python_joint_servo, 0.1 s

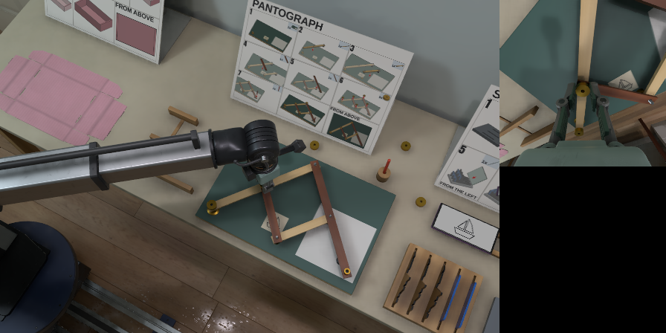R joints -37 90 210 210 0 -90 160, 757 524 69, 0 0 -100, 83 -56 0, 24. Torso joints 605. Base. Camera 997 123 1239, -23 33 -92, 88 47 -5
arm.servo_j([-0.638, 1.573, 0.210, 0.210, 0.000, -1.574, 2.799])
arm.gripper.move(0.024)
torso.move(0.605)
base.move(0.000, 0.000, 0.000)

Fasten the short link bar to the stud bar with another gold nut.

arm.servo_j([-0.638, 1.573, 0.210, 0.210, 0.000, -1.574, 2.150])
arm.gripper.move(0.039)
